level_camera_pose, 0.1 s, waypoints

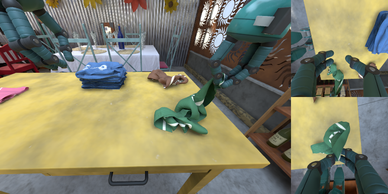R 194 105 226, -8 99 7, 99 9 -12, 0, tips 0 -9 146, 12 4 147, -12 4 147. L -195 57 237, 21 97 9, -4 -8 100, 28, tips 0 23 145, 12 -22 147, -12 -22 147. Base. Head 0 35. Camera 1059, 0 57 82, 100 0 0
R549526307492599507599509488000t500500500i500500500m500500500 L451514309521597509496492600028t500500500i500500500m500500500 B500500500 E500500

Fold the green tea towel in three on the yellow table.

R541514309490599511598512482000t500527485i500478488m500478488 L451512309532594512487492599028 B500501500 E500499
